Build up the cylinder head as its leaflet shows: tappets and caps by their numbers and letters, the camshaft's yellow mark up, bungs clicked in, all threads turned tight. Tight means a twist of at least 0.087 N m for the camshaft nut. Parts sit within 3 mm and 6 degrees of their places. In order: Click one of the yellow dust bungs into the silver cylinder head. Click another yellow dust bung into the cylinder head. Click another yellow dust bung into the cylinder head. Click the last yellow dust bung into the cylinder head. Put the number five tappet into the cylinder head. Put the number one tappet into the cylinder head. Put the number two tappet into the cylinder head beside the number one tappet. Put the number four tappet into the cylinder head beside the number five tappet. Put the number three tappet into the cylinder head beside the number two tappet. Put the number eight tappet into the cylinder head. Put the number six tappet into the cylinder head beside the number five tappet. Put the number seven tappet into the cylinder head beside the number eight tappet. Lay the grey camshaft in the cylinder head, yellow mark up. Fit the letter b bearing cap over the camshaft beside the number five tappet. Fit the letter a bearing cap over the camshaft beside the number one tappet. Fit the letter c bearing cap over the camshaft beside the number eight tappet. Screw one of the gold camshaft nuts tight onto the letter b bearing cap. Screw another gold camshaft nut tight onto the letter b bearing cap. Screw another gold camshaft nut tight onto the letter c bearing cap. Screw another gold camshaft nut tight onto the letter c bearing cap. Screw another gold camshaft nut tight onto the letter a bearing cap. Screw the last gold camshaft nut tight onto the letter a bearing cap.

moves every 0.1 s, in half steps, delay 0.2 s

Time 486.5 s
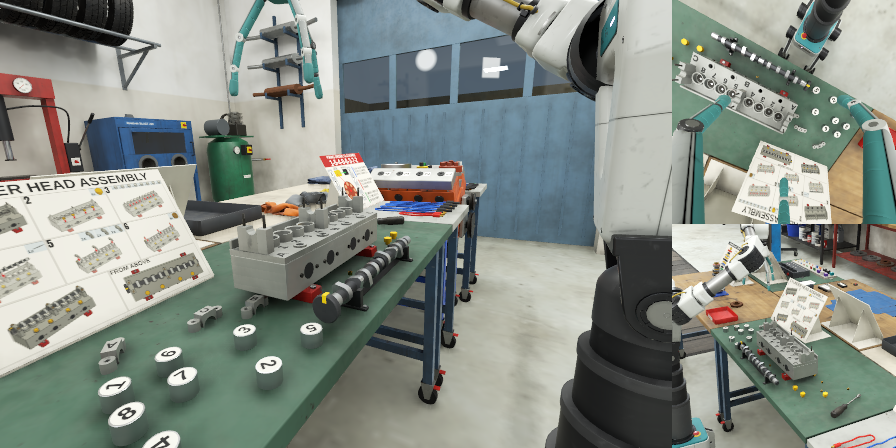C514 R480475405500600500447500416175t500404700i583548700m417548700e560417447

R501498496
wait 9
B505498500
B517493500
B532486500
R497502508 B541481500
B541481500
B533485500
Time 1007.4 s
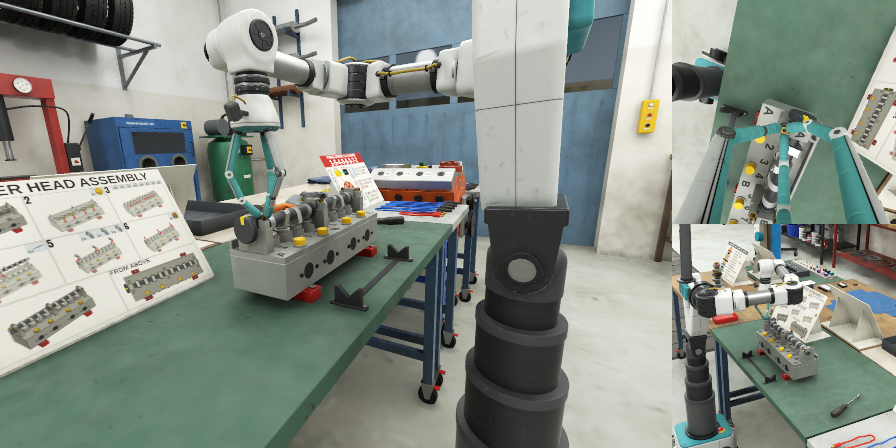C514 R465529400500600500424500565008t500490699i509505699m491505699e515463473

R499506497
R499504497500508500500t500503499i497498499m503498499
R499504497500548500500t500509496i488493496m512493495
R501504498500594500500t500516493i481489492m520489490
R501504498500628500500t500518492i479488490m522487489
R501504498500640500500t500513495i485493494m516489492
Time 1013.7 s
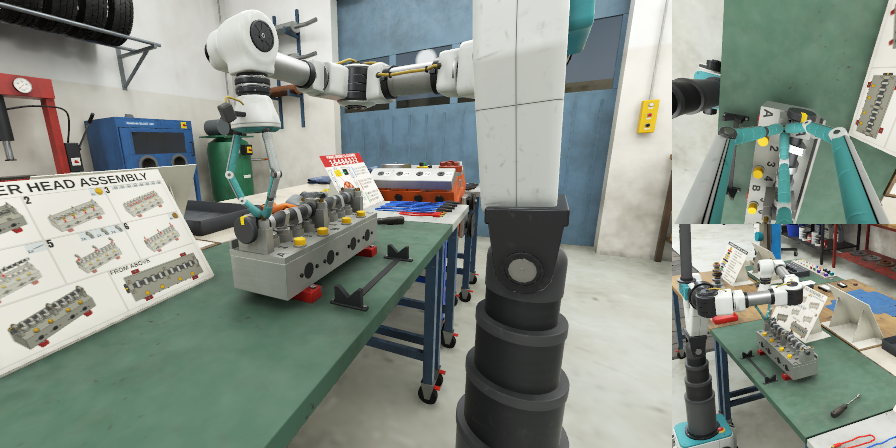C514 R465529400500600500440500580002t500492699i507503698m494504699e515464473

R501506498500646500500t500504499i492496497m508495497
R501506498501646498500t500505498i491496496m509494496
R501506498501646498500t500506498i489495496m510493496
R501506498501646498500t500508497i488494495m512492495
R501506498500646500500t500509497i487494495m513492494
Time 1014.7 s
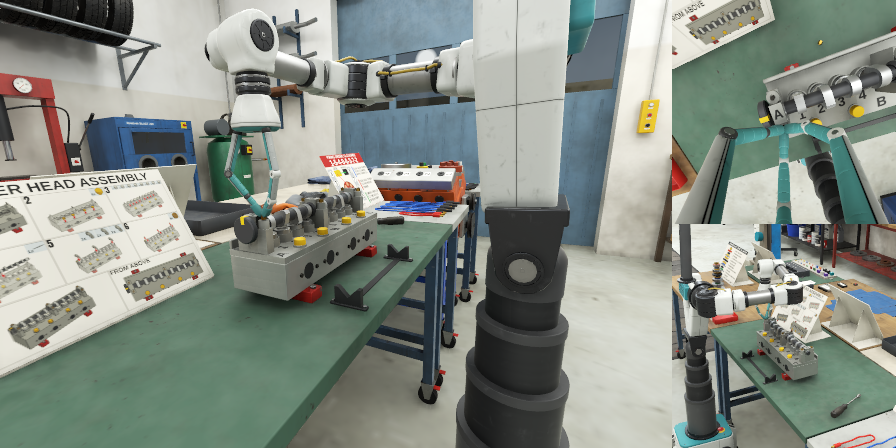C514 R465529400500600500600500509000t500495698i506502698m495502698e516463473

R501506498501646498500
R503506499501646498500e503492502
R503506499501646498500
R503506499501646498500
R503506499500638500500m520489491
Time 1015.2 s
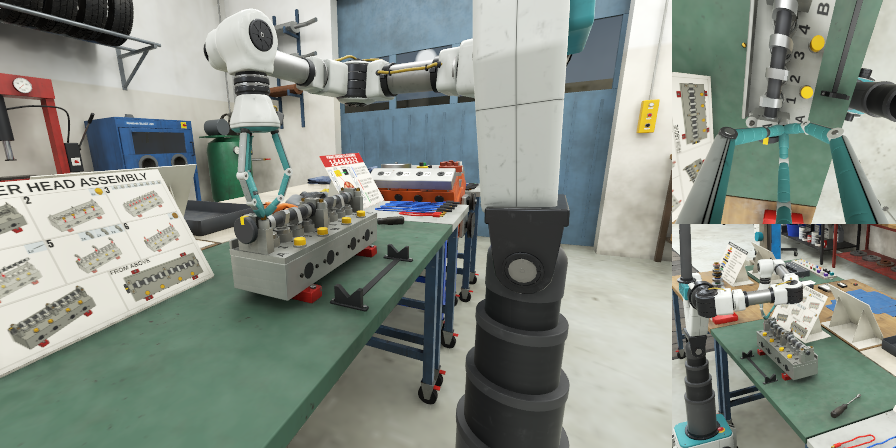C514 R465529400500600500556500417000t500495697i505502698m495502698e515462473

R503504499500598500500
R504504498500552500500
R504504498501518498500
hold
hold
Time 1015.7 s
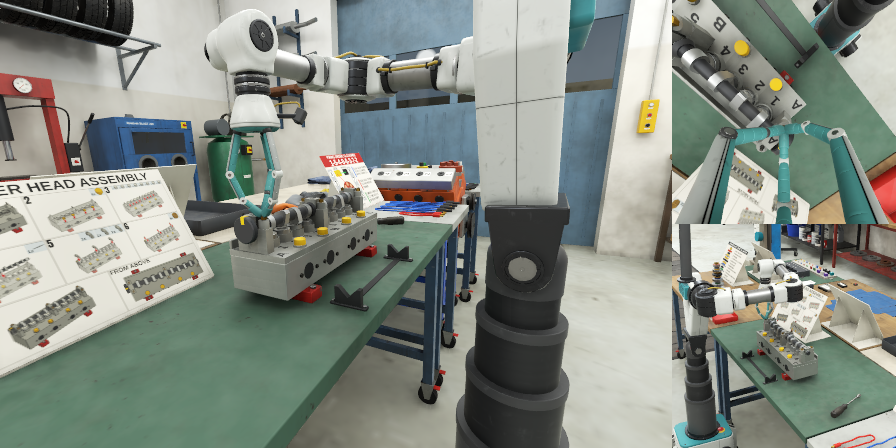C514 R465529400499600500476500403000t500495697i505503698m495503698e516460473

R504492498t500513495i482490491
R504482498501492498500t500509497i487493494m514492494
R504480498500452500500t500501500i496498499m504498498
R504484498500406500500t500494502i503501501m497501500
R501494498500374500500t500494502i504502502m495502501
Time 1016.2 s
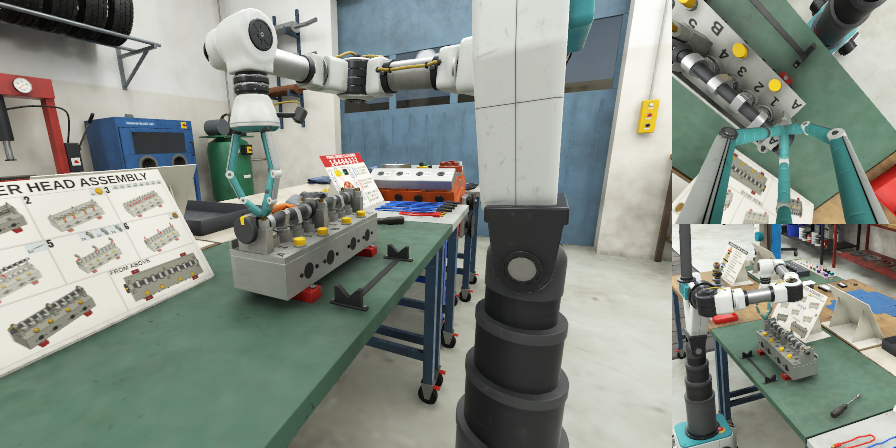C514 R465529400500600500475500403000t500496697i505503698m495504699e516460473

R499498497500360500500
R499498497500358500500
R501498496502356501500
R501500496502356501500
R501500496502356501500
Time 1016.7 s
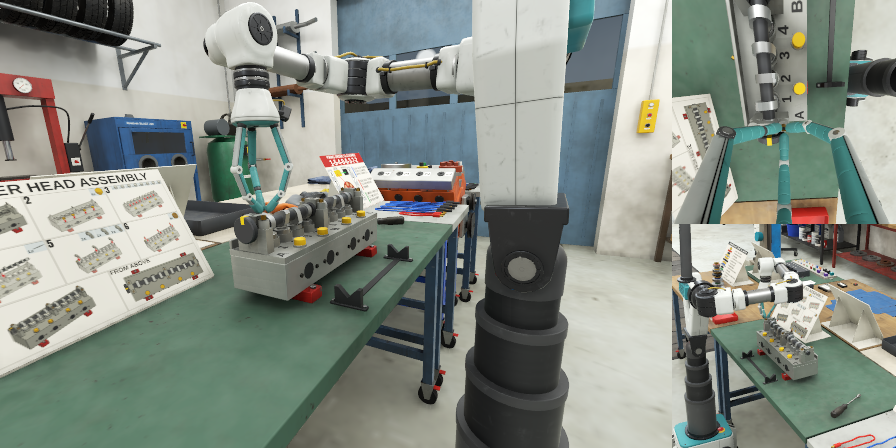C514 R465527400500600500555499417007t500490700i508505700m492505699e516460473

R501498498500356500500
R501498498500356500500
R501498498500356500500
R499500497500356500500
R501498496500356500500
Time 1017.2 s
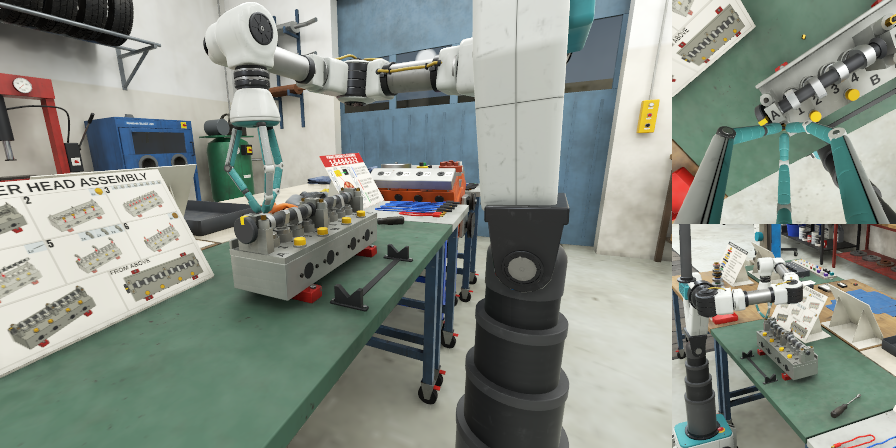C514 R465527400500600500600500508007t500490700i508505700m492505699e515462473

R501498498500356500500
R501498498500356500500
R501498498500356500500
R501498496500356500500
R501500496499356502500
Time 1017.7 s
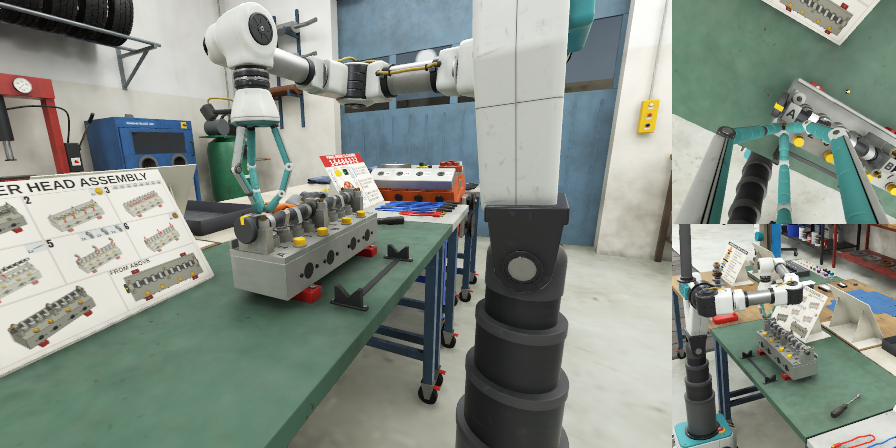C514 R465527401500600500541500591007t500490700i508505700m492505699e515463473

R501508496499356502500
R501516498500362500500
R501514498500402500500
hold
R499500497500484500500
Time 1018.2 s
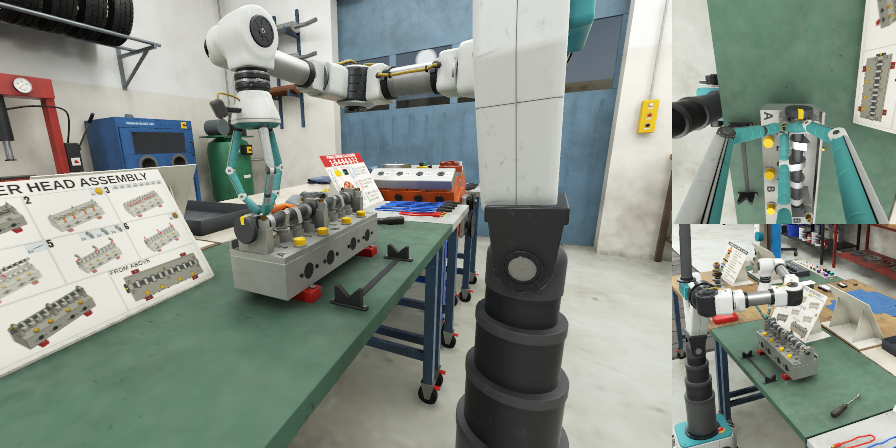C514 R465528400500600499440500580007t500490700i508505700m492505699e515465473

hold
Ri501500500
R502500497t500503500m502499500
R502502497t500505500i501500500m504498500
R502504497t500505500
R499506497t500503499i496498499m503498499
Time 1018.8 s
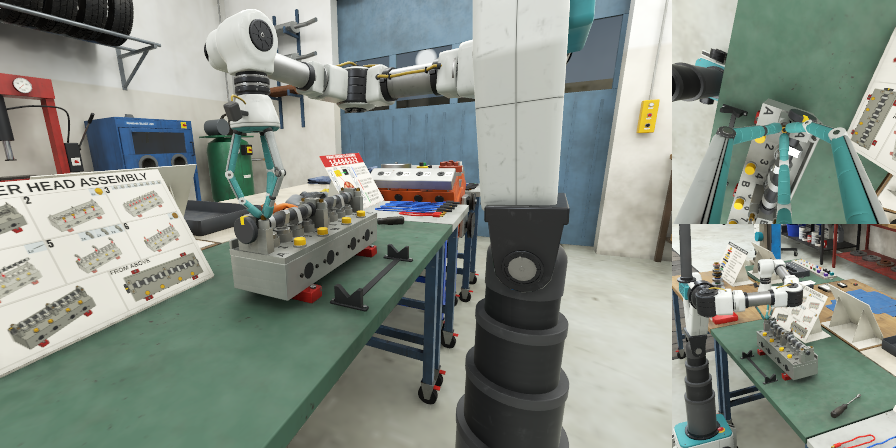C514 R465529400500600499424501565007t500490700i509505699m492505699e515466473

R499504497500508500500t500506497i490494496m508494496
R499504497500548500500
R499504497500592500500i493496497
R501506498500628500500t500504499i493496498m507496498
R501506498501640498500t500504498i492496497m508496497e502496501
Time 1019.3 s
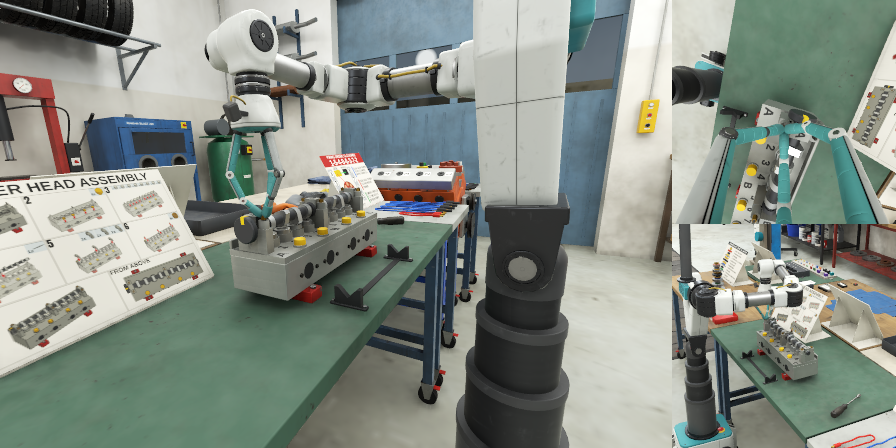C514 R465529400500600499426500567001t500494699i506504698m494504699e515466473

R501506498501646498500t500506498i490495496m509495496
R501506498501646498500t500507498i489494496m511494496
R502504497500646500500t500508497i488494495m512493495
R501504498500646500500t500497501i501502501m499501501
R501504498501646498500t500504499i493497498m507496498
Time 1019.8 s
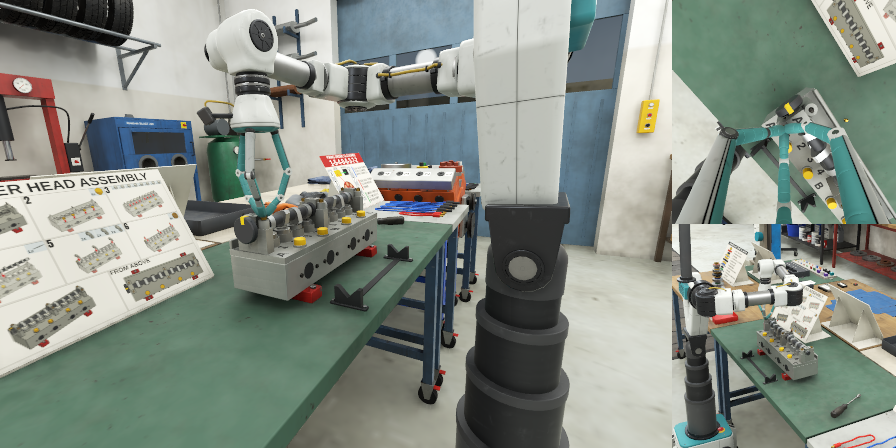C514 R465529400500600499519501598000t500496698i506503698m495503698e515465473

R501504498501646498500t500510496i485492493m515491493
R501506498501646498500t500515494i480489491m519488490
R501506498501646498500
R501506498501646498500
R501506498501646498500
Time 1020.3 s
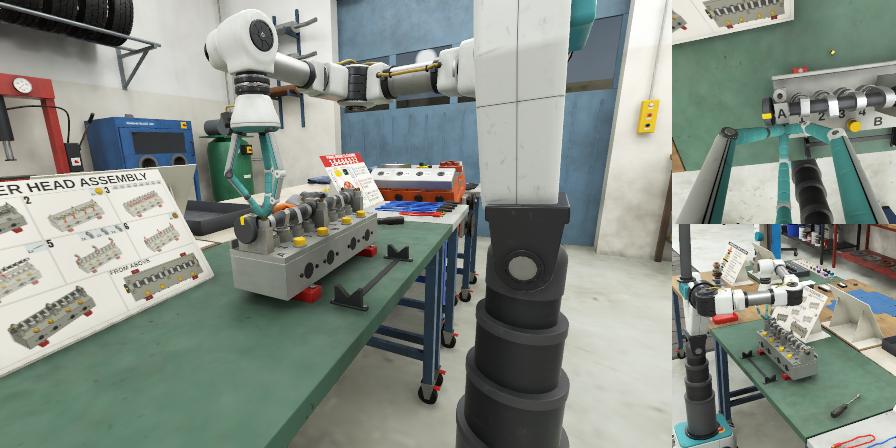C514 R465529400500600500595500530000t500495698i505503698m495502698e515464473

R501504498501646498500
R503504499501646498500
R503504499501646498500
R503504499501646498500
R504504498500646500500e502494504
